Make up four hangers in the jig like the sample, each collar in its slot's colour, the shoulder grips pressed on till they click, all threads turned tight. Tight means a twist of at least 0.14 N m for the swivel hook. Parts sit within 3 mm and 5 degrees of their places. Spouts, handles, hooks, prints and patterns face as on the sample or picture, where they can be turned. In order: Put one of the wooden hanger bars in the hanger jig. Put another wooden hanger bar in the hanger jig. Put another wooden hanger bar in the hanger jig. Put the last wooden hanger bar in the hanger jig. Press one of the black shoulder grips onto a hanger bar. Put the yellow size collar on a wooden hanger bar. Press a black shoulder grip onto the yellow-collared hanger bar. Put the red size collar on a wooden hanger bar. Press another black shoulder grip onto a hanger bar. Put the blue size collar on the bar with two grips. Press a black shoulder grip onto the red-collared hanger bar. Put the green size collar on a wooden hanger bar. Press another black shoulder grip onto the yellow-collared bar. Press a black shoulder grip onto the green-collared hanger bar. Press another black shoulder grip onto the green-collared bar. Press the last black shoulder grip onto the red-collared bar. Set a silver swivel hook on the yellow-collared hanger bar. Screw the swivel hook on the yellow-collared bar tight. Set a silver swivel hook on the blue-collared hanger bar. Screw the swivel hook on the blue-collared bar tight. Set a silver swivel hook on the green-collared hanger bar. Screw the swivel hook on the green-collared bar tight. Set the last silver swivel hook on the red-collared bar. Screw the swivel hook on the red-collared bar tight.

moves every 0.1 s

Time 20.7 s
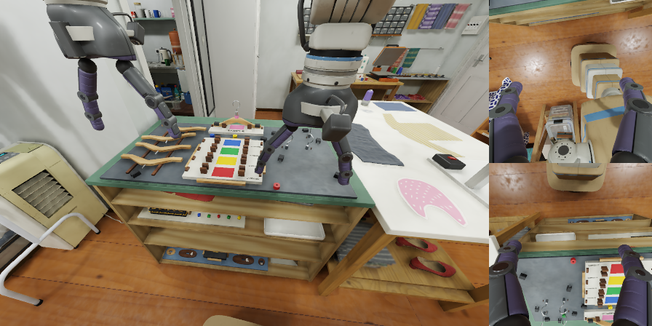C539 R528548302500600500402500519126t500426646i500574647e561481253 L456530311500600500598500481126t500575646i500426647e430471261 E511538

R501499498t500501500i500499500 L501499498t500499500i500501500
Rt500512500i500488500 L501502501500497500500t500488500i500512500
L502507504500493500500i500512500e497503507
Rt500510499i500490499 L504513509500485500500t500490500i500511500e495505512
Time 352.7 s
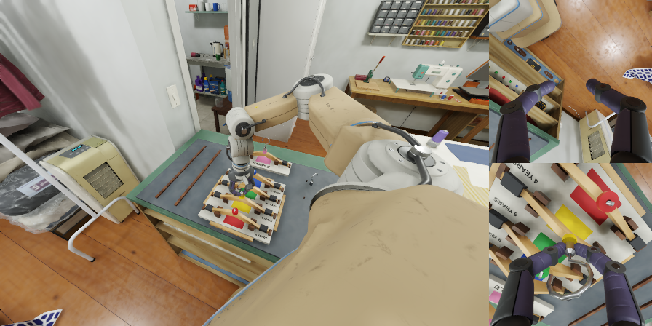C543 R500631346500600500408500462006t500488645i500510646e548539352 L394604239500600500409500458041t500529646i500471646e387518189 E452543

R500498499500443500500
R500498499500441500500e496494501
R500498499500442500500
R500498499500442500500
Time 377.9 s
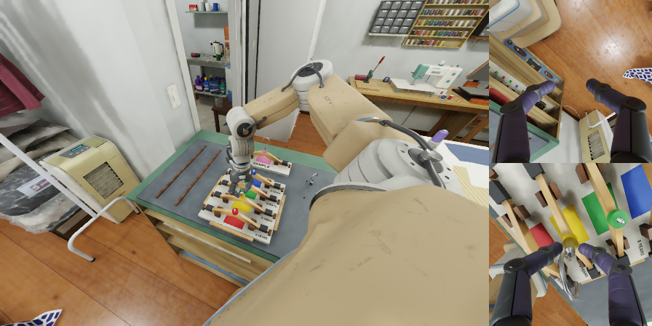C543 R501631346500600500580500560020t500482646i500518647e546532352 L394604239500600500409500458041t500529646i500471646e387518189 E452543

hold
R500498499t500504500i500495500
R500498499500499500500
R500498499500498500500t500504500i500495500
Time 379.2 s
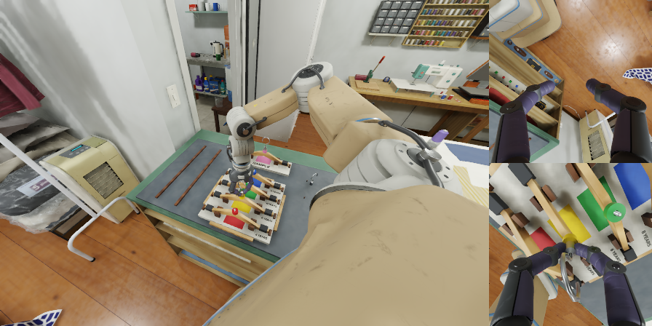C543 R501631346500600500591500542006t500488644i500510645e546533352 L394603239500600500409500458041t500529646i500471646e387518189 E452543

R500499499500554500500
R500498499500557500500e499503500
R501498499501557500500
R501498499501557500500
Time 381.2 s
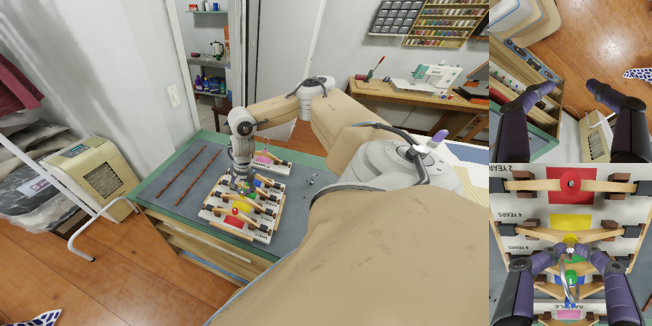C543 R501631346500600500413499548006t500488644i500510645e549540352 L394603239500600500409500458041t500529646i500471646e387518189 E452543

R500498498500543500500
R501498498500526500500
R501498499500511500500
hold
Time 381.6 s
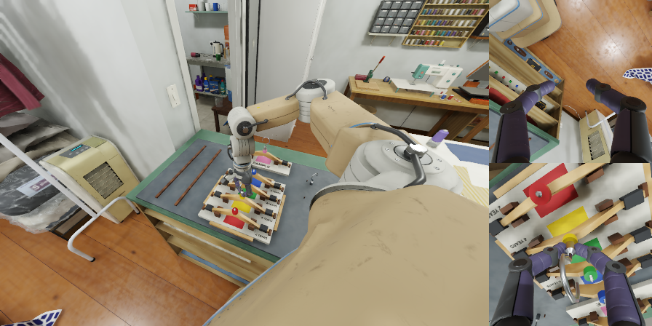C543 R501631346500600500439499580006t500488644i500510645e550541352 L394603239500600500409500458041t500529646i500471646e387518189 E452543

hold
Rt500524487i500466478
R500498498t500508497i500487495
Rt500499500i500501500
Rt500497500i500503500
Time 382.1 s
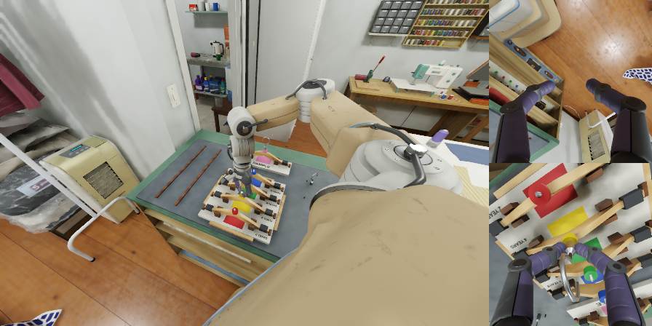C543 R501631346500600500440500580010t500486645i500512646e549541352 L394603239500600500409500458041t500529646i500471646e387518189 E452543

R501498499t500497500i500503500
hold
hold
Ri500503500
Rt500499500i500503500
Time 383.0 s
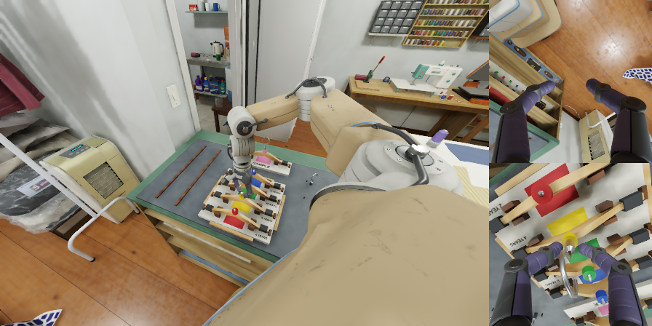C543 R501631346500600500433500574020t500482646i500518646e549540352 L394604239500600500409500458041t500529646i500471646e386518189 E452543

R501499499500453500500
R501499499500447500500e497495501
R501499499500443500500
R500498498500442500500
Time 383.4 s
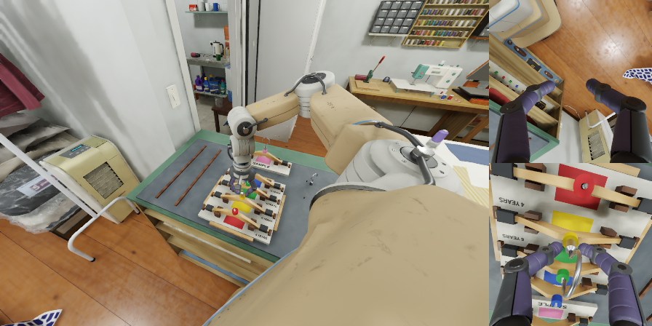C543 R501631346500600500400500510020t500481646i500518646e548537352 L394604239500600500409500458041t500529646i500471646e386518189 E452543

R500498498500443500500
R500498499500442500500e495493500
R501499499501443500500
R501498499501442500500
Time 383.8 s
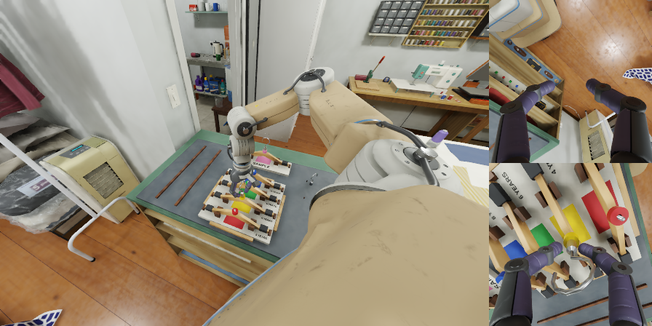C543 R501631346500600500425500434020t500481646i500518646e547535352 L394604239500600500409500458041t500529646i500471646e386518189 E452543

R501499498500442500500
R500498499500442500500
R500498499500443500500
R500498499501443500500
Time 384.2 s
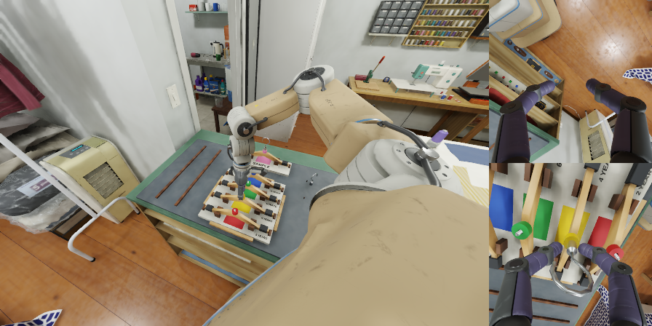C543 R501631346500600500496500400020t500481646i500518646e547534352 L394604239500600500409500458041t500529646i500471646e386518189 E452543

R501499499501442500500
R501499499500442500500
R501499499500442500500e494493499
R500498499500443500500
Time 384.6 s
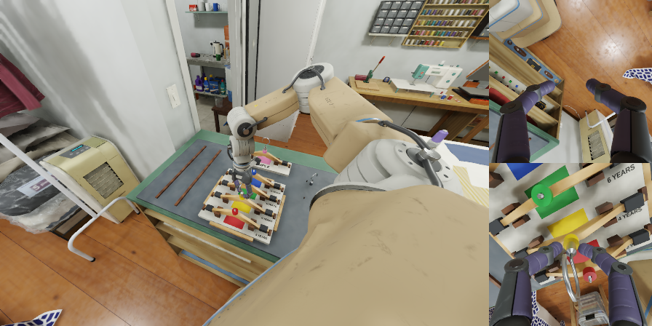C543 R501631346500600500570500429020t500481646i500518646e546533352 L394604239500600500409500458041t500529646i500471646e386518189 E452543

R500498498500442500500
R501498498500443500500e498501500
R501499499500443501500e501507500
R501499499500443501500
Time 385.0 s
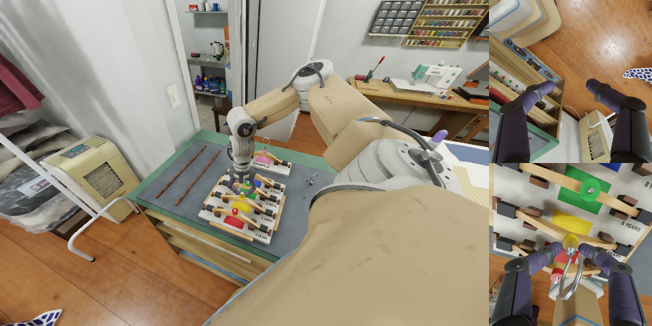C543 R501631346500600500600500503020t500481646i500518646e546532352 L394604239500600500409500458041t500529646i500471646e387518189 E452543

R501499499501448500500
R500498499501456500500
R500498498500474500500
R500498498500489500500
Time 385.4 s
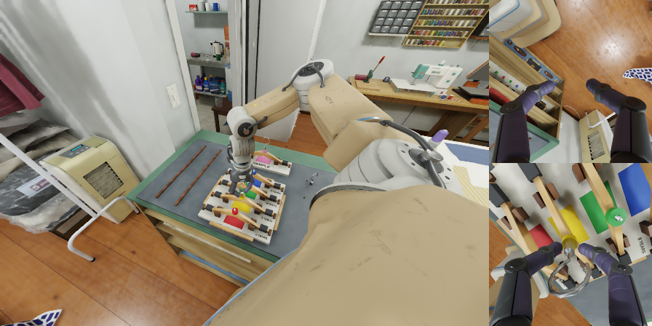C543 R501631346500600500581500559020t500481646i500518646e546532352 L394603239500600500409500458041t500529646i500471646e387518189 E452543

hold
R501499499
R501499499500500500500t500506500i500496501
R501499499500499500500
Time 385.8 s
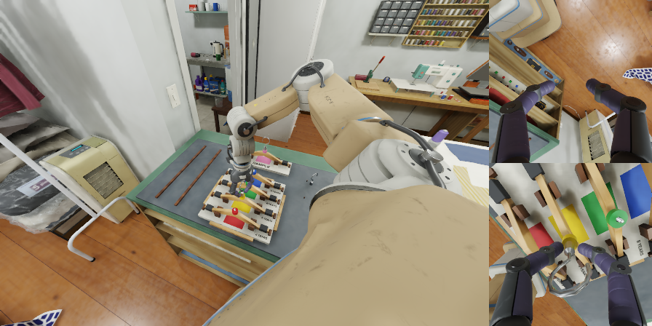C543 R501631346500600500579500561016t500484646i500517647e546532352 L394603239500600500409500458041t500529646i500471646e387518189 E452543

R501499498500498500500t500506500i500495500
Rt500506500i500494500
R501499499t500501500i500497500
R501500499t500513494i500481491
R501500499500503500500t500525486i500464478
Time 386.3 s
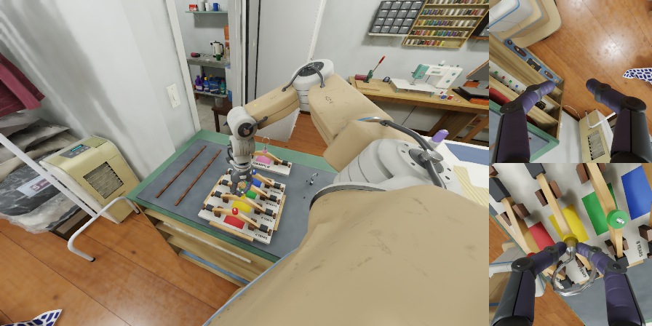C543 R501631346500600500578500562008t500488647i500513647e546532352 L394603239500600500409500458041t500529646i500471646e387518189 E452543

R501500499500517500500t500533478i500455465
R501499499500533500500i500456467
R501499499500547500500t500532479i500455467
R501499499500554500500
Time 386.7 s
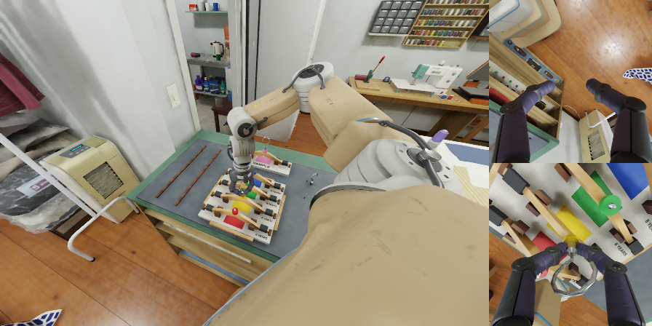C543 R501631346500600500597500526006t500490645i500512646e547533352 L394603239500600500409500458041t500529646i500471646e387518189 E452543

R501499499500557500500e498502500
R502499498500558500500
R502499498500558500500
R502499499500558500500
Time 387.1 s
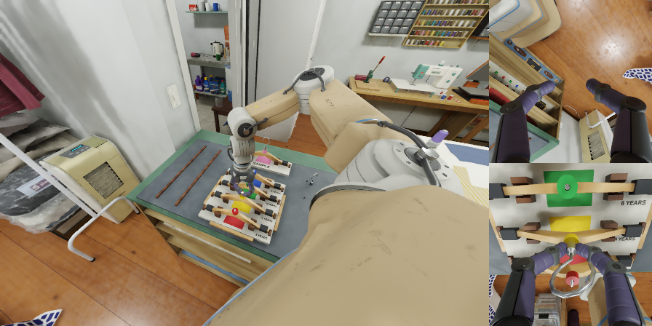C543 R501632346500600500585500447006t500490645i500512646e548535352 L394604239500600500409500458041t500529646i500471646e387518189 E452543

R502499499500558499500
R502499499500557499500
R502499498500558500500
R502500498500557500500e500503500
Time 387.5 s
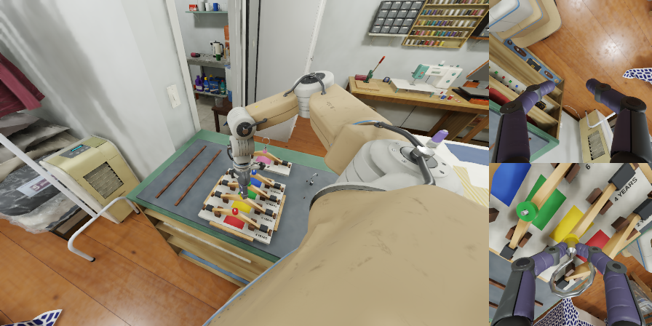C543 R501631346500600500518500402006t500490645i500512646e548538352 L394604239500600500409500458041t500529646i500471646e387518189 E452543

R502499499500557500500
R502499499500559500500
R502499499500559500500
R501499499500557499500
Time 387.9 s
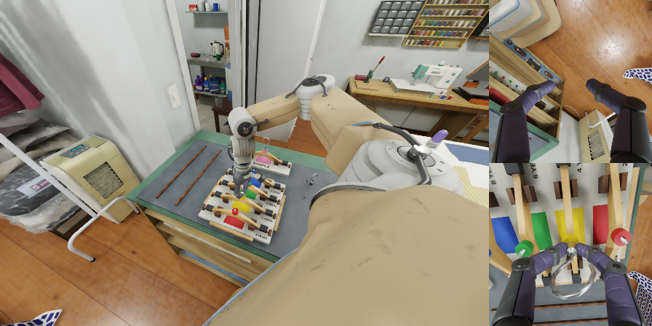C543 R501632346500600499440499420006t500490645i500512646e549540352 L394604239500600500409500458041t500529646i500471646e387518189 E452543

R501499499500557499500e497502500
R501499499501557500500
R501499498501557500500e496497501
R501499498500558500500
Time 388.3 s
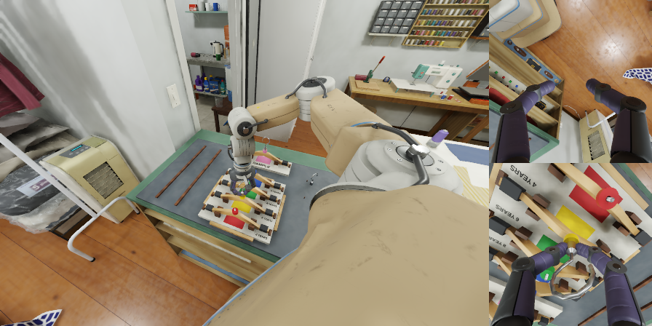C543 R501631346500600500401500489006t500490645i500512646e549539352 L394603239500600500409500458041t500529646i500471646e387518189 E452543

R501498499500557500500
R501498499500557500500e499503500
R501499499500552500500
R500499498500544500500
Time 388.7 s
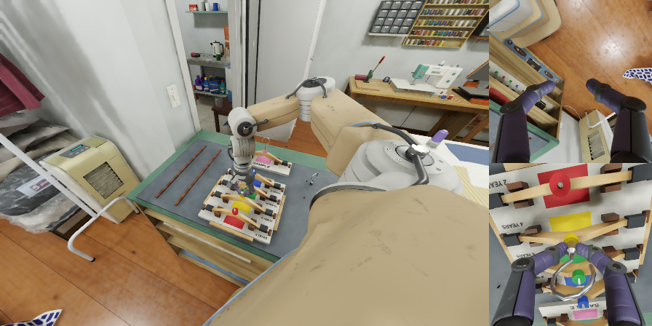C543 R501632346500600500422500562006t500490645i500512646e549541352 L394604239500600500409500458041t500529646i500471646e387518189 E452543

R500499498500528500500
hold
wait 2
R501498499t500517492i500474487
Rt500499500i500499500
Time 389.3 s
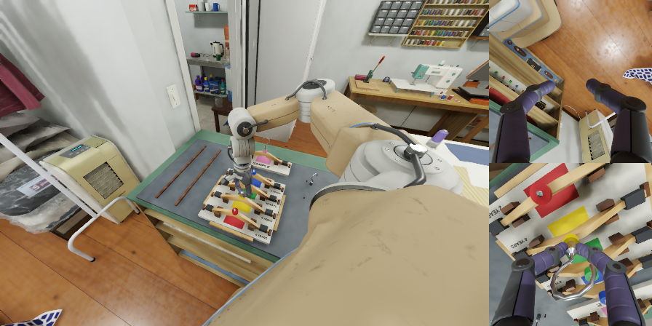C543 R501632346500600500439500579007t500489646i500512647e550541352 L394604239500600500409500458041t500529646i500471646e387518189 E452543

Rt500498500i500502500
Rt500496500i500503500
Rt500495500i500505500
Rt500494500i500505500
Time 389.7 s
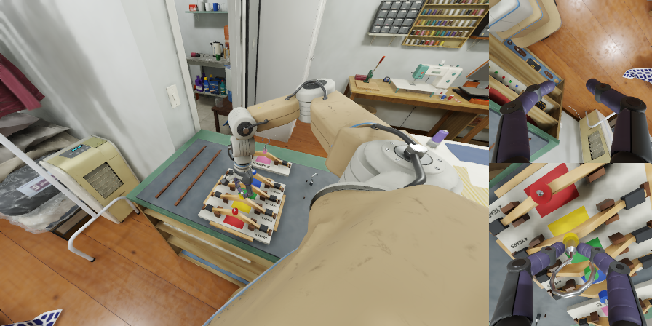C543 R501632346500600500439500579017t500484646i500517647e550541352 L394604239500600500409500458041t500529646i500471646e387518189 E452543

Rt500496500i500503500
Ri500501500
R500498499
R500497499
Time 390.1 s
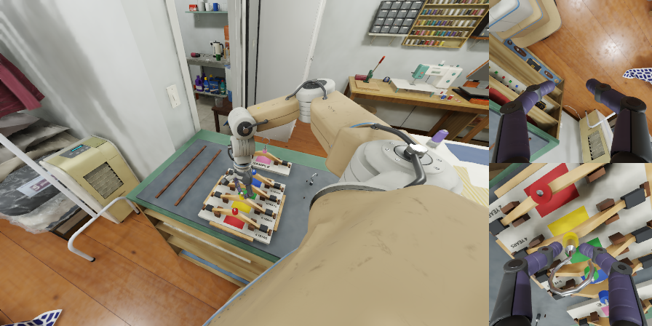C543 R501632346500600500439500579021t500481646i500519647e550541352 L394604239500600500409500458041t500529646i500471646e387518189 E452543

R500497498500491500500
R501498498500475500500e497496500
R501499499500459500500
R500498499500449500500
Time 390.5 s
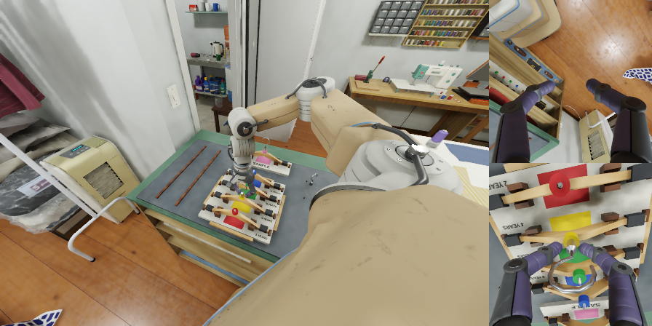C543 R501632346500600500412500548021t500481646i500519647e549540352 L394604239500600500409500458041t500529646i500471646e386518189 E452543

R500499498500444500500
R500498498500442500500e495493500
R500498499500442500500
R501498499500442500500
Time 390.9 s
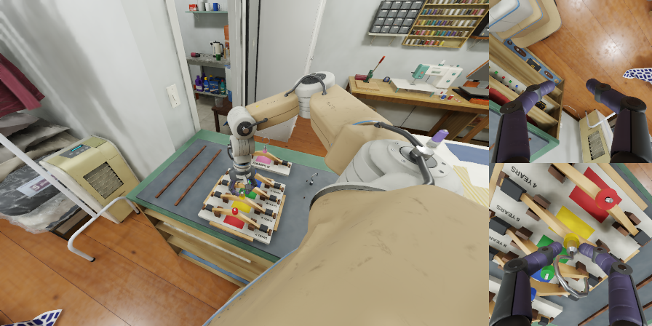C543 R501631346500600500405500469021t500481646i500519647e548538352 L394603239500600500409500458041t500529646i500471646e387518189 E452543

R501499499500443500500
R501499499500443500500
R500498499500443500500e495495500
R500498499500443500500
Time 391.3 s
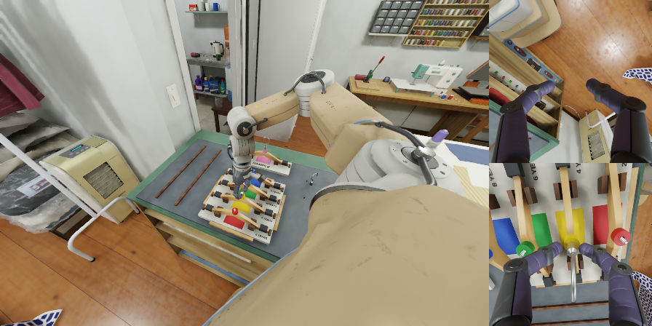C543 R501631346500600500458500409021t500481646i500519647e548537352 L394603239500600500409500458041t500529646i500471646e386518189 E452543

R500499498500442501500
R501499499500443501500
R501498499500442500500e496495500
R501498499500443500500
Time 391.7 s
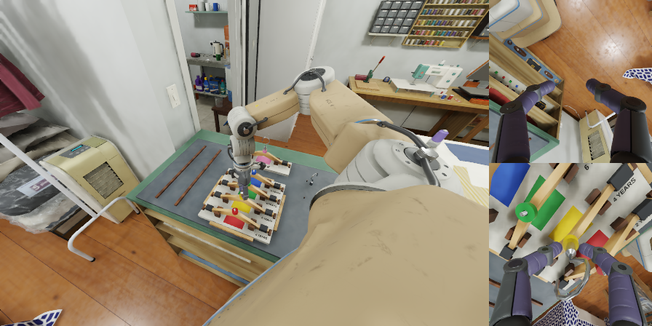C543 R501631346500600499537499407021t500481646i500519647e547535352 L394603239500600500409500458041t500529646i500471646e386518189 E452543

R500499499500443500500e495494500
R500499499500442500500
R500498498500443501500
R501498498500442501500
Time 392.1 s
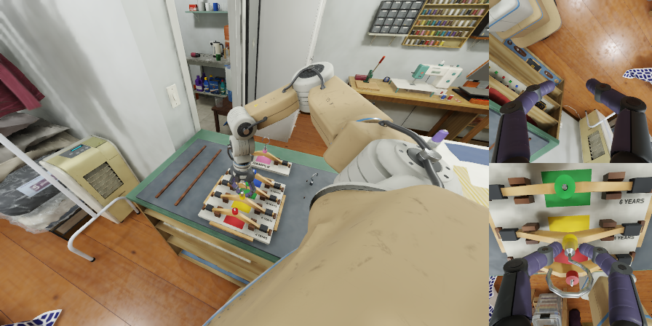C543 R501631346500600499593500464021t500481646i500519647e547533352 L394603239500600500409500458041t500529646i500471646e387518189 E452543

R501498499500443501500
R501499499501443500500
R500499499501445500500
R500498499500450500500
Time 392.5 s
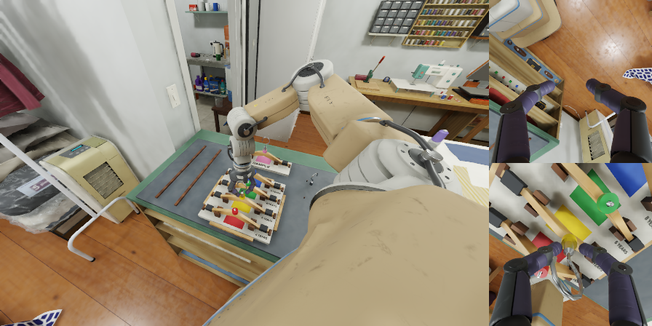C543 R501631346500600500592500540021t500481646i500519647e546532352 L394603239500600500409500458041t500529646i500471646e387518189 E452543

R501498499500464500500
R501498498500482500500
hold
hold
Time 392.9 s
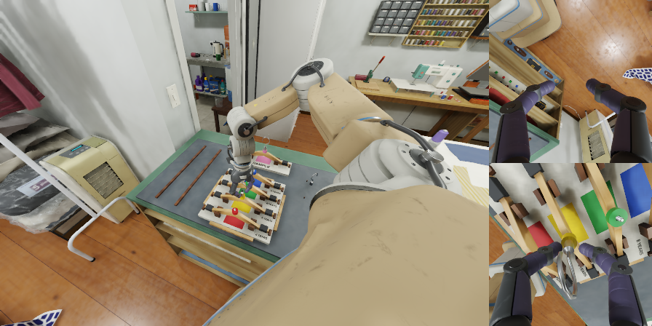C543 R501631346500600500579500561021t500481646i500519647e546531352 L394603239500600500409500458041t500529646i500471646e387518189 E452543

R500499499
R500499499500500500500t500504500i500495500
R499499499500499501500
Rt500504500i500495500
R500499499500499500500t500504500i500494500
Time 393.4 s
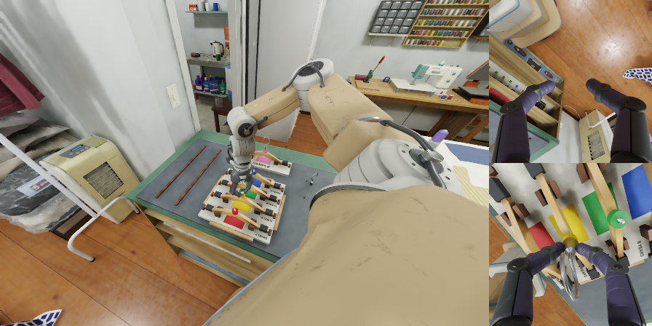C543 R501631346500600500579500562012t500485646i500514647e546532352 L394603239500600500409500458041t500529646i500471646e387518189 E452543

Rt500504500i500494500
R501500499t500501500i500498499
Rt500512494i500481490
Rt500524486i500465477
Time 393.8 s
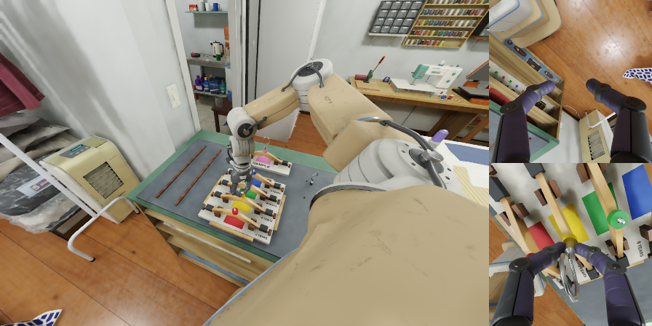C543 R501631346500600500578500562007t500487645i500511646e546532352 L394603239500600500409500458041t500529646i500471646e387518189 E452543

R500499499500509500500t500532479i500456466
R500499499500526500500t500531481i500457468
R500498499500542500500
R501498499501551500500
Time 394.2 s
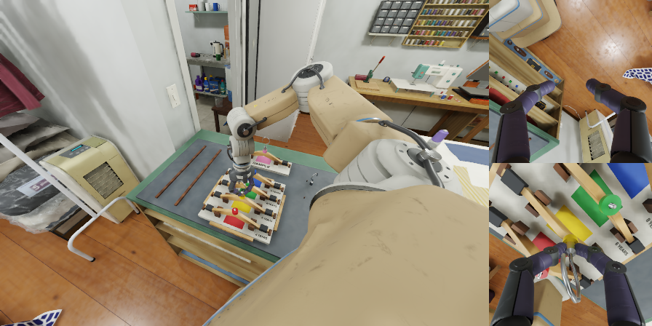C543 R501632346500600500597500524006t500489645i500511646e546533352 L394603239500600500409500458041t500529646i500471646e387518189 E452543

R501498498500555500500
R500498498500557500500
R501499499500559500500e499502500
R500499499500558500500
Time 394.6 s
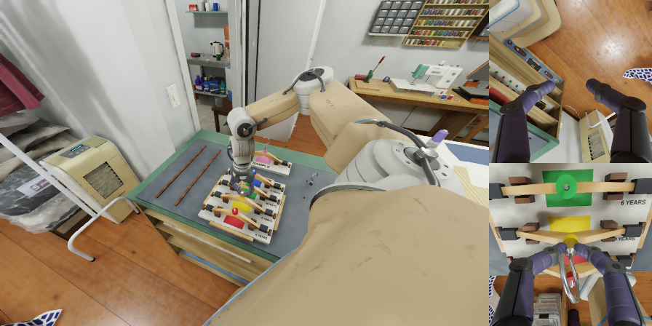C543 R501632346500600500585500447006t500489645i500511646e547535352 L394604239500600500409500458041t500529646i500471646e387518189 E452543

R500498499500558500500
R501498499500558500500
R501498499500559500500
R501499499500559500500
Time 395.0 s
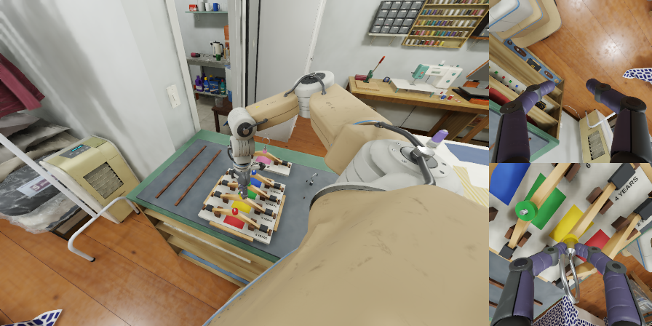C543 R501632346500600499518500402006t500489645i500511646e548537352 L394604239500600500409500458041t500529646i500471646e386518189 E452543

R501499499500558499500e498503500
R501499499500557499500
R501498499500557500500
R501498499501559500500
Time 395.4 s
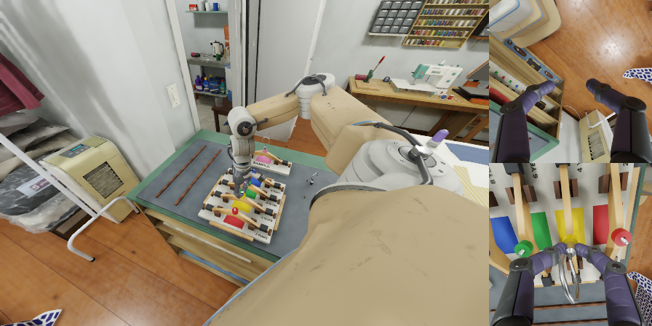C543 R501631346500600499441499419006t500489645i500511646e549539352 L394603239500600500409500458041t500529646i500471646e387518189 E452543

R501498499500558500500e497502501
R501499499500558500500
R501499499500557500500
R501499498500558499500e497499500
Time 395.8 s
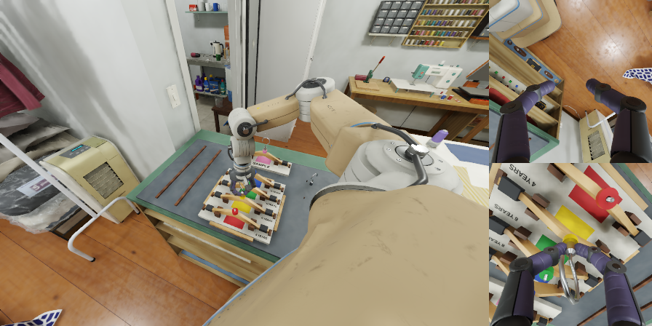C543 R501632346500600500401499489006t500489645i500511646e549541352 L394604239500600500409500458041t500529646i500471646e387518189 E452543

R501498498500559499500
R501498498500558500500e496499501
R501498498500554500500
R501498499500549500500
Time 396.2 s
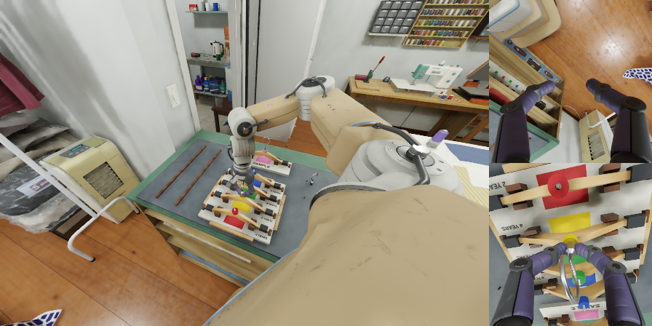C543 R501632346500600500422500563006t500489645i500511646e549540352 L394603239500600500409500458041t500529646i500471646e387518189 E452543

R501499499500536500500
R500499498500518500500
R501498498500505500500
hold
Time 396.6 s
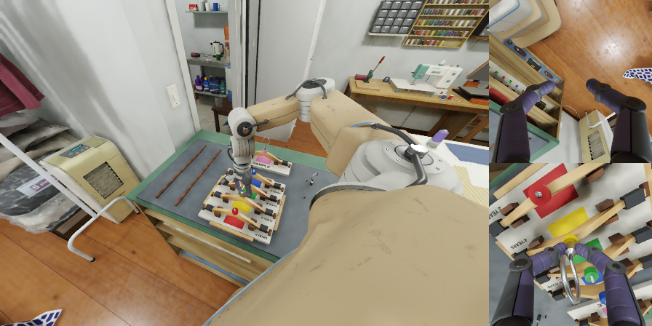C543 R501632346500600500440500580006t500489645i500511646e549541352 L394603239500600500409500458041t500529646i500471646e387518189 E452543

R501498499
hold
Rt500516492i500475487
Rt500501500i500499500
Rt500498500i500502500
Rt500496500i500503500
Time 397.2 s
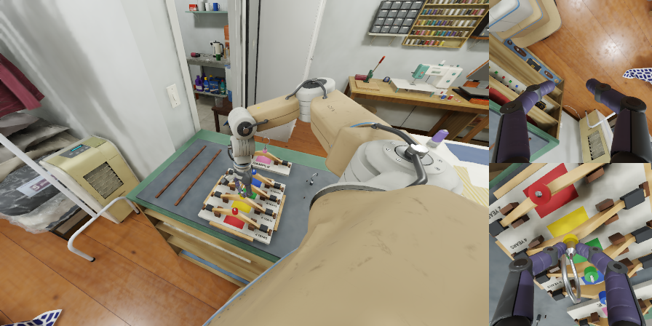C543 R501632346500600500440500580010t500487645i500513647e550541352 L394603239500600500409500458041t500529646i500471646e387518189 E452543

Ri500502499
hold
Ri500501500
Ri500502500
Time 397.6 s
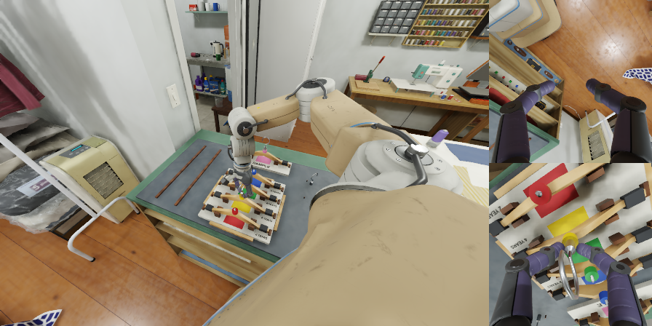C543 R501632346500600500440500580015t500484645i500515646e549541352 L394603239500600500409500458041t500529646i500471646e387518189 E452543

R500498498t500498501i500502501
R500497498i500502501
R500497499500491500500t500498501
R501498499500475500500i500501500
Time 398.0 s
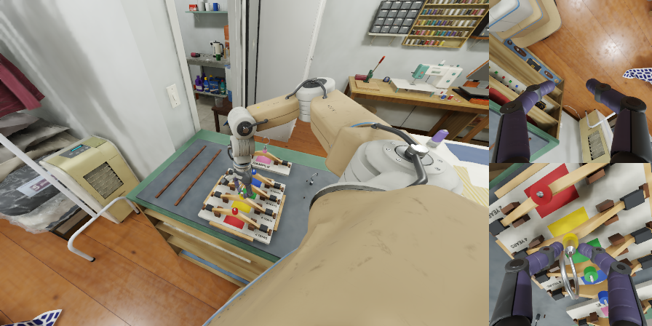C543 R501631346500600500436500577019t500482646i500517647e549541352 L394603239500600500409500458041t500529646i500471646e387518189 E452543

R501499499500459500500t500499500i500501500
R501498499500449500500t500499500e496493500
R500498499501444500500
R500498499501443500500
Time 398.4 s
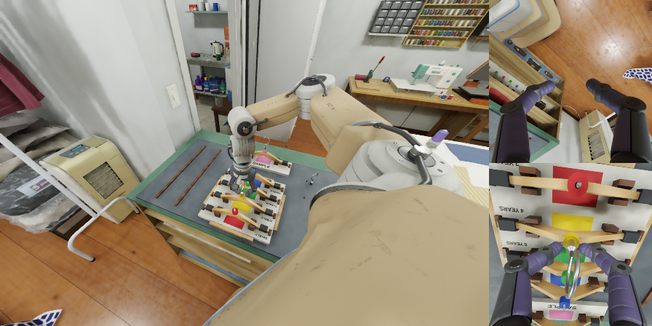C543 R501631346500600500402500521020t500481646i500518647e549539352 L394603239500600500409500458041t500529646i500471646e386518189 E452543

R500499498500442500500
R500498499500442500500
R500498499500443500500e496496501
R501499499500443500500
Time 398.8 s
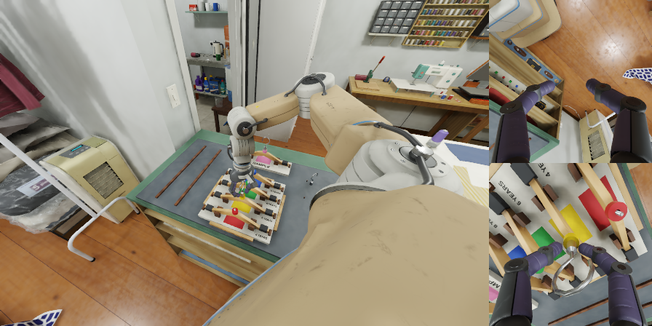C543 R501631346500600500418500443020t500481646i500518647e548538352 L394603239500600500409500458041t500529646i500471646e387518189 E452543

R501499498500442500500
R500498498500442500500e495494500
R500498499500442500500
R501498499500443500500
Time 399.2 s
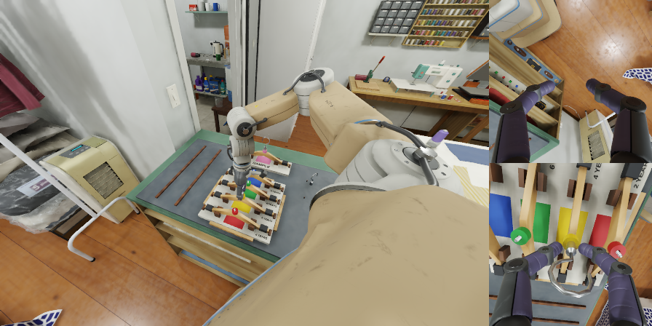C543 R501631346500600500486500401021t500481646i500518647e547536352 L394603239500600500409500458041t500529646i500471646e387518189 E452543

R501499499500443501500
R501499498500443501500e495494499
R501499499501443500500
R500498499501442500500
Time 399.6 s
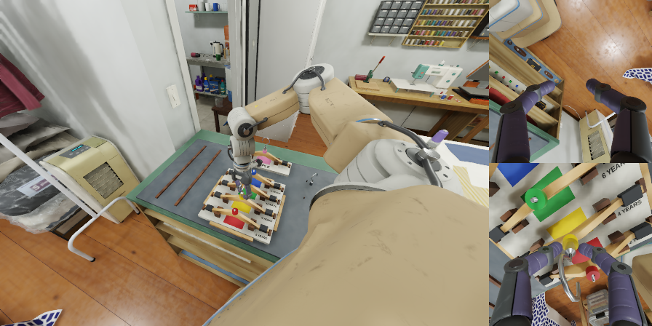C543 R501632346500600500563500422021t500481646i500518647e547534352 L394604239500600500409500458041t500529646i500471646e386518189 E452543

R500498499500443500500
R500498499500442500500
R501499499500443500500
R501499498500442501500
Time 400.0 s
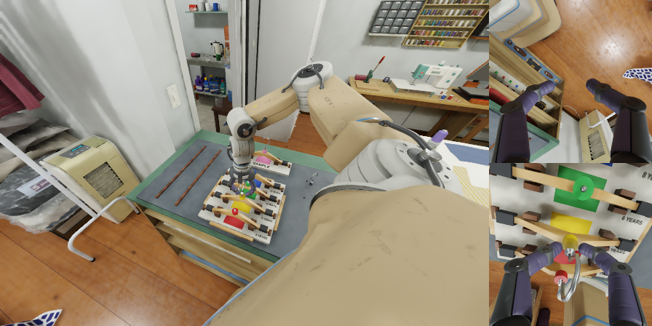C543 R501632346500600500600500492021t500481646i500518647e546533352 L394604239500600500409500458041t500529646i500471646e387518189 E452543

R500498499500445501500
R501498499500452500500
R501498499500464500500e499503500
R500499498500482500500
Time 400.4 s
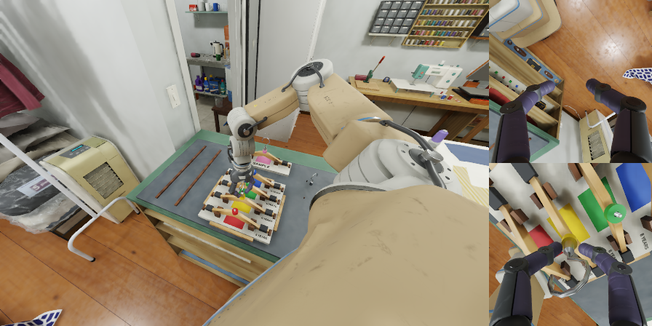C543 R501631346500600500582500557021t500481646i500518647e546532352 L394604239500600500409500458041t500529646i500471646e387518189 E452543

hold
R500498499
hold
Rt500505500i500495500
R501498499501499500500
